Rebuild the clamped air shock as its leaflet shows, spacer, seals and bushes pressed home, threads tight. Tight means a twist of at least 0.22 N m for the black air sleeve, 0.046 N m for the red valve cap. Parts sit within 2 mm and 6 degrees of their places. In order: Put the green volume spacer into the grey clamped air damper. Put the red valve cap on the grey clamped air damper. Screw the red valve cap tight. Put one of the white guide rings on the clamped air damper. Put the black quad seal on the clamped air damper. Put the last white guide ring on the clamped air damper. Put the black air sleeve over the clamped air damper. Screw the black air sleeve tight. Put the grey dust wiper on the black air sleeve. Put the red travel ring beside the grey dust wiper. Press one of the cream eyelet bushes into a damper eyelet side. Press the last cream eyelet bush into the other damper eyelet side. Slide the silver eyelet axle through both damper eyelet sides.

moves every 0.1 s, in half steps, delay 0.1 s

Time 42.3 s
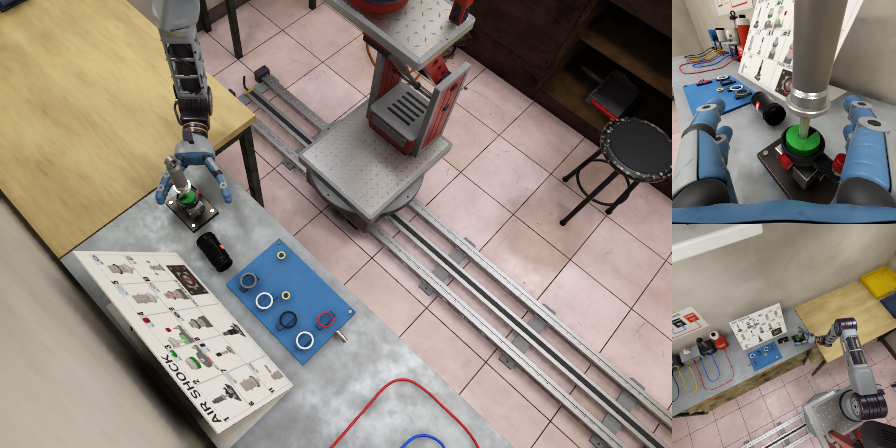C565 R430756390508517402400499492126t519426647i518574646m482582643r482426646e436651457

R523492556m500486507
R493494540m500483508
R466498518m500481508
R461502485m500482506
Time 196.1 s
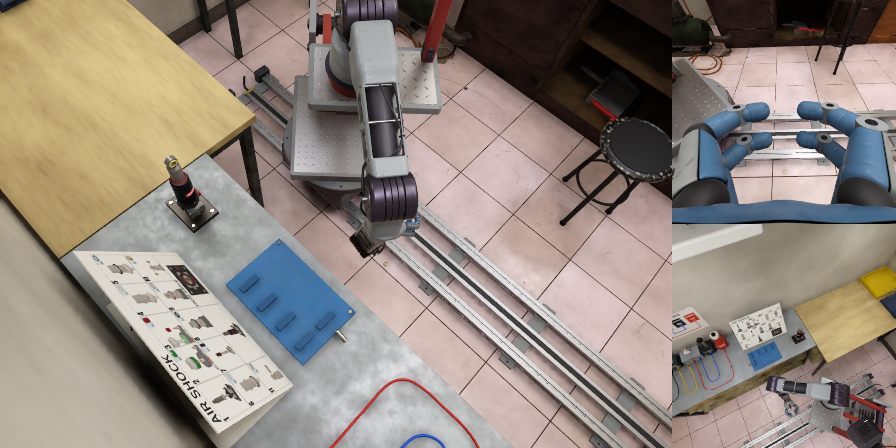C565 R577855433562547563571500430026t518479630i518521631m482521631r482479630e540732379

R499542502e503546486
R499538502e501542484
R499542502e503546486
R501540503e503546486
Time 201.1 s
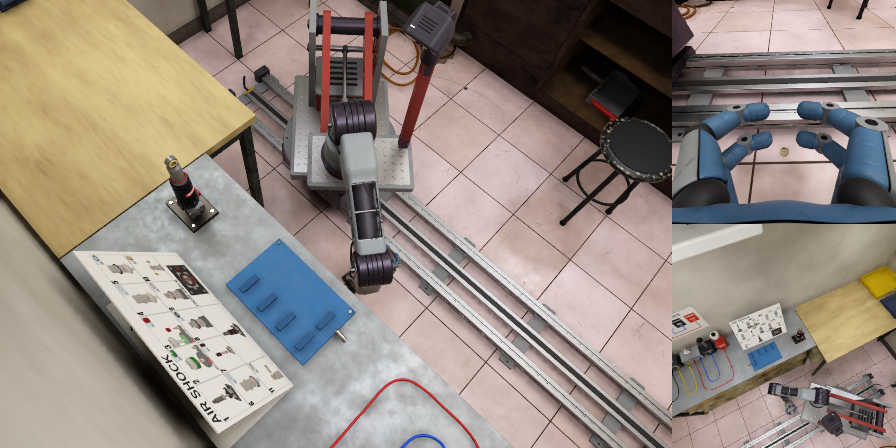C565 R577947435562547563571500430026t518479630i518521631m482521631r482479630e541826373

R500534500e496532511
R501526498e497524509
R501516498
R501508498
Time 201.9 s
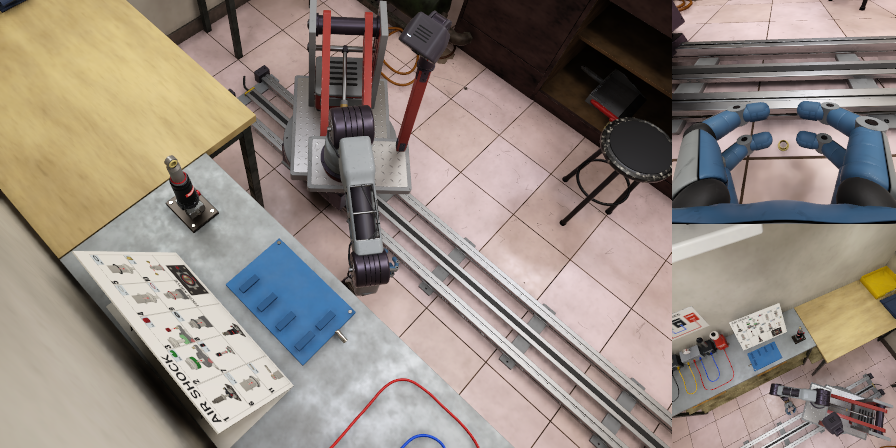C565 R577956434562547563571500430026t518479630i518521631m482521631r482479630e540833376

R505544510510500489500
R505550516510500489500
R504540512509500492500
R502524507506500496500
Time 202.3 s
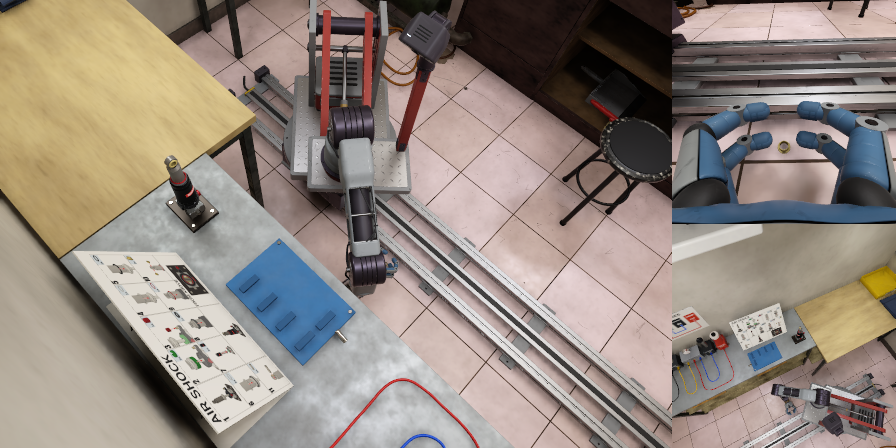C565 R578962436564540565571500430026t518479630i518521631m482521631r482479630e539843380

hold
R500502500
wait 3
R500502500
R499506497
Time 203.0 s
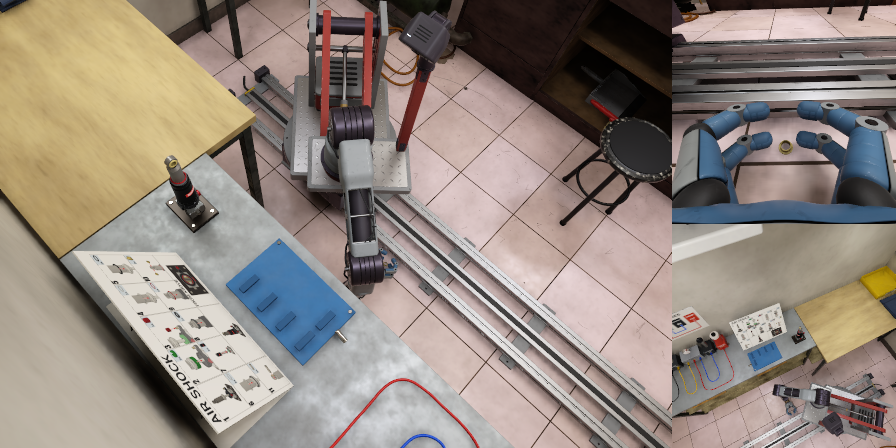C565 R578965437565537566571500430026t518479630i518521631m482521631r482479630e539848382

R498510495
R497510497
R500510500
R503510503
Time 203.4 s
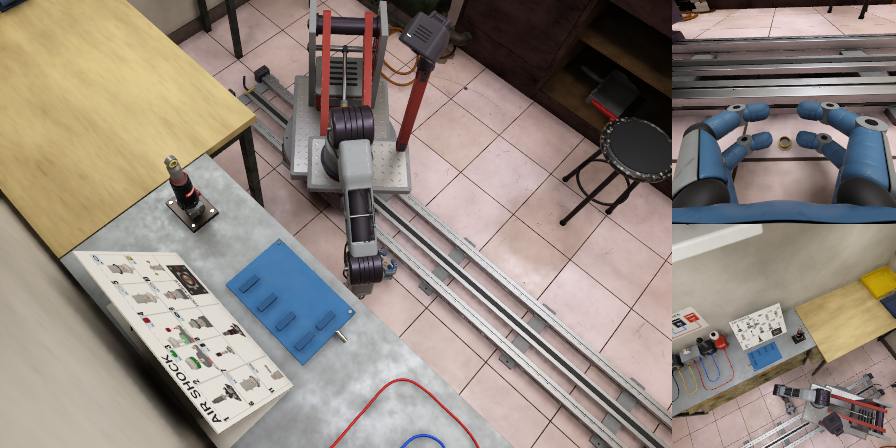C565 R578967436565537566571500430026t518479630i518521631m482521631r482479630e538849383

R503510503
R503508503
R501506503
R502506501
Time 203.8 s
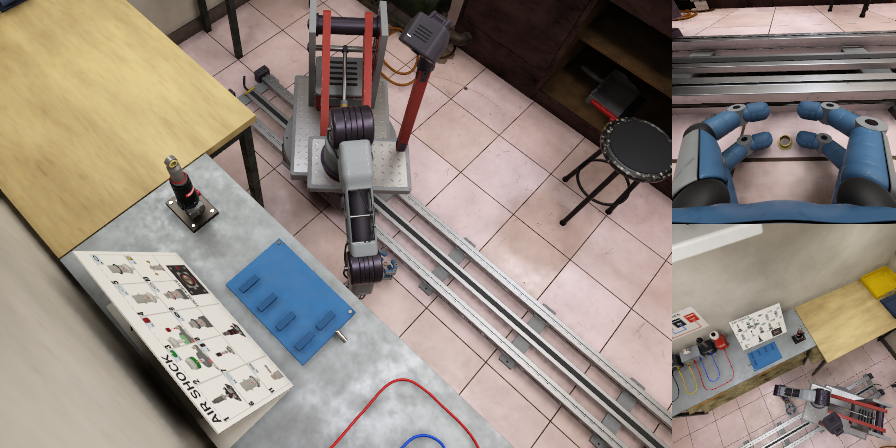C565 R578969437565537566571500430026t518479630i518521631m482521631r482479630e539852384

hold
R502504501
hold
R501504503
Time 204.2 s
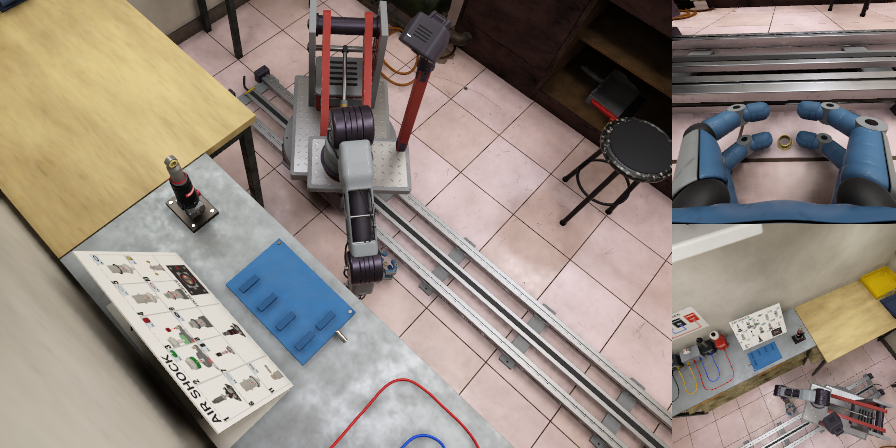C565 R579970437565537566571500430026t518479630i518521631m482521631r482479630e539852384

hold
R501504503
R500504500
R500504500
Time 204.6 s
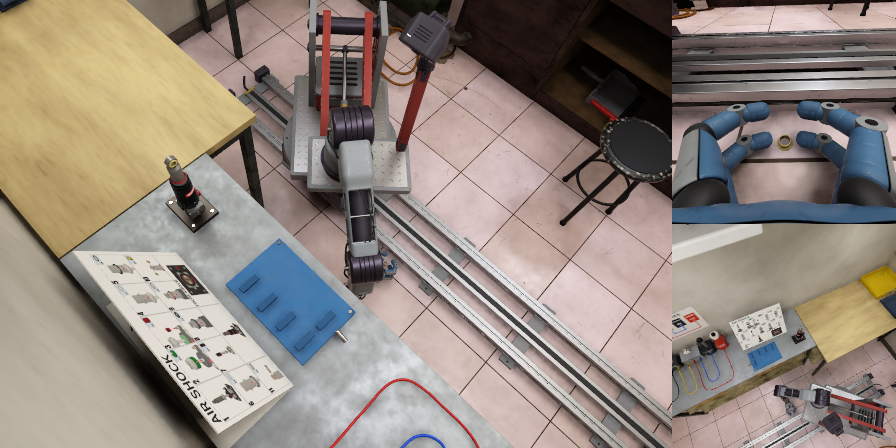C565 R579970437565537566571500430026t518479630i518521631m482521631r482479630e539853385

R502504501
R501504503
R501504503
hold
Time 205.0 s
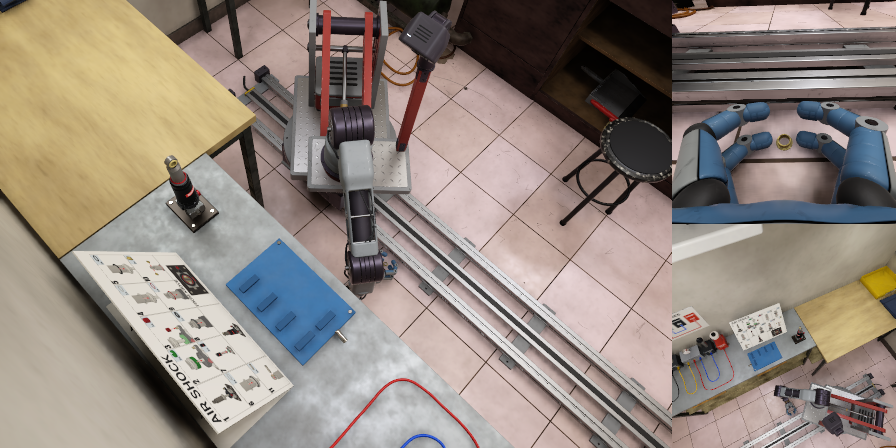C565 R579971437565537566571500430026t518479630i518521631m482521631r482479630e539854385

R500500500
hold
Rr500500501
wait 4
Rt500504500i500496500m500496500r500504500
Rt500505500i500495500m500495500r500505500
Ri500495500r500505500
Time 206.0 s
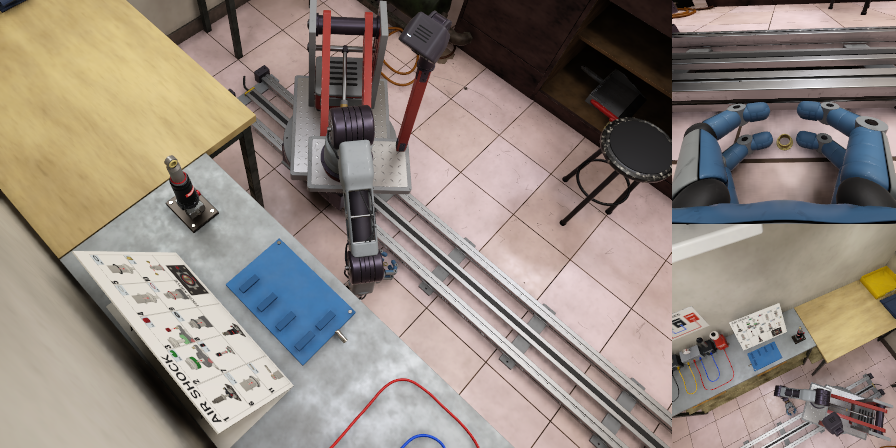C565 R579971437565537566571500430025t518480630i518520631m482521630r482480631e539853385

Rt500503500i500495500m500495500r500505500
Rt500503500i500495500m500495500r500505500
hold
Rt500503500
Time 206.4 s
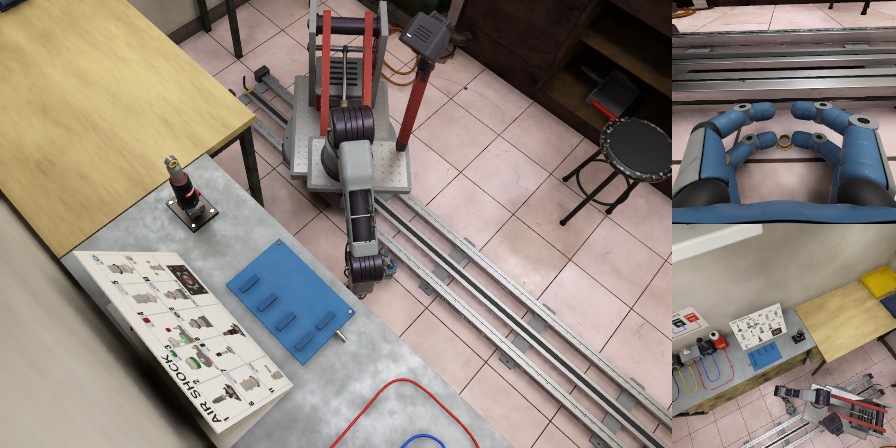C565 R579971437565537566571500430013t518485631i518514631m482515631r482485631e539854385

Rt500499499i500498498m500497498r500503498
Rt500501498i500495497m500494497r500507496
Rt500502498i500493496m500492496r500509495
Rt500503498
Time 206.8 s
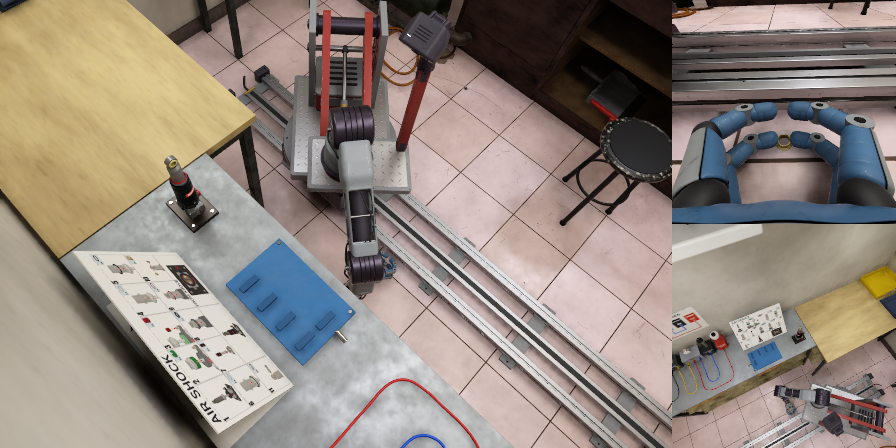C565 R579971437565537566571500430009t518486630i518511629m482513630r482486631e539853385

Rt500502499
hold
hold
hold
R501498498t500499503i500507504m500499501r500502501
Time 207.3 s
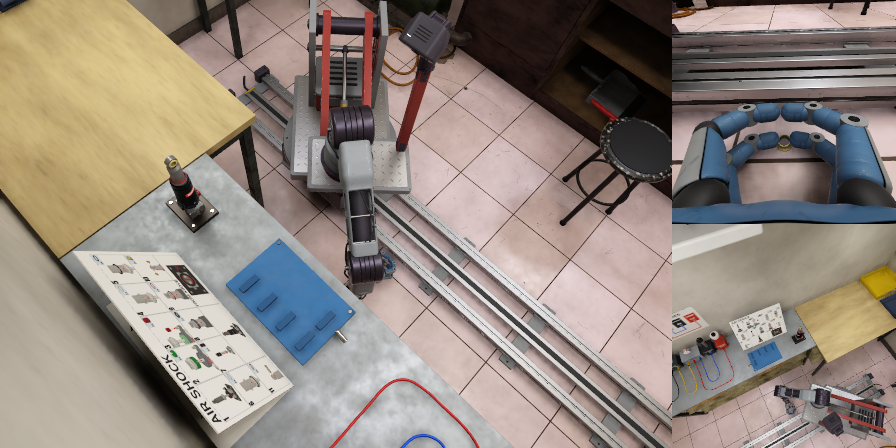C565 R579971437565537566571500430000t518489628i518505627m482513630r482487630e539854385

R501496498m500498501
R500492500r500502500
R499490502m500497499r500503499
R500490500
